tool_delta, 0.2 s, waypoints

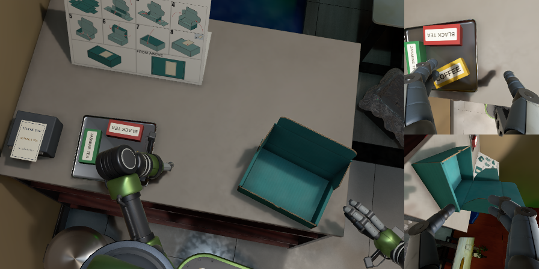R 394 1225 165, -67 25 70, -22 -97 13, 60, tips 0 -39 145, 12 38 146, -12 38 147. L -150 1284 324, -10 92 37, 95 20 -23, 121, tips 0 70 145, 12 -68 146, -12 -68 146. Base. Camera 1365, 0 96 29, 100 0 0

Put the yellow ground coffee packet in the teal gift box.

R500500500500500500501t500500500i500500500m500500500 L484458511499492462501t500500500i500500501m500500500 B500500500
